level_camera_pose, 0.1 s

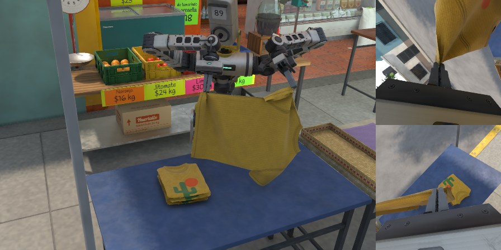R 90 618 1436, -13 76 -63, -97 4 24, 3. L 424 559 1355, 27 53 -80, 57 58 58, 3. Base. Camera 1091, 1 48 88, 100 -2 0
R522655609487576437403504524003 L606640589527553420557558558003 B500500500

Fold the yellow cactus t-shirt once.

R521652603491573432401503516000 L606637591532550420552561559003
